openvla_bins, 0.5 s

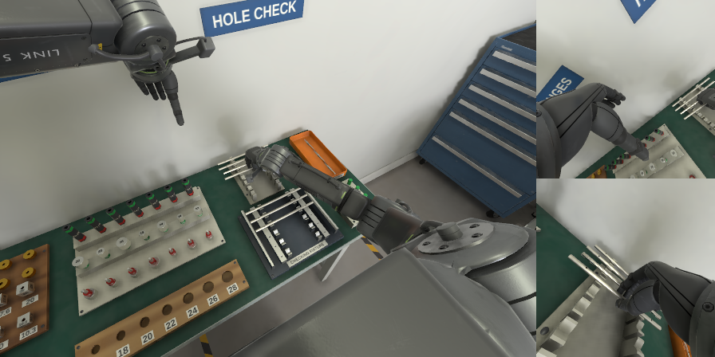R -53 -39 809, -11 45 89, -48 -81 35, 4, tips 12 31 104, 20 48 105, 5 48 105, -9 34 53, -18 33 48. L -187 -143 466, 0 62 78, 48 69 -54, 81, tips 13 10 103, 18 -89 104, 3 -90 105, -11 -90 102, -24 -88 86. Base. Head -29 52. Camera 1476, 0 -62 -79

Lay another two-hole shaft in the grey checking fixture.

139 134 104 126 128 128 1 128 128 128 128 128 128 128 128 128 128 128 128 128 128 128 128 128 128 128 128 128 255 128 128 128 128 128 128 128 128 128 128 128 128 128 128 128 128 128 128 128 128
